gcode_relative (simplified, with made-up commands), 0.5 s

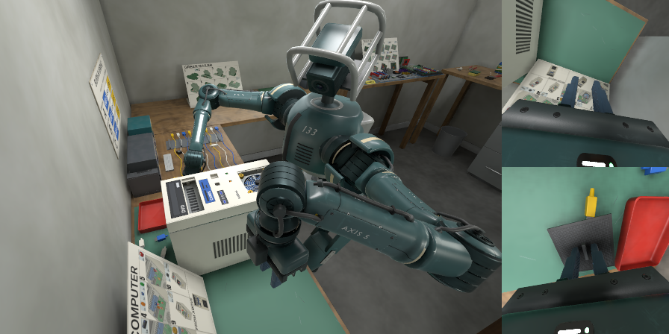R 494 -149 31, 22 1 -97, 96 17 22, 22. L 400 389 326, 0 0 -100, -14 99 0, 27. Base. Camera 534 601 759, -30 -74 -60, -93 37 2

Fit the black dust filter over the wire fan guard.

T1 G91 G1 X0.6 Y0.0 Z0.3 A0.0 B0.0 C0.0 S0.1
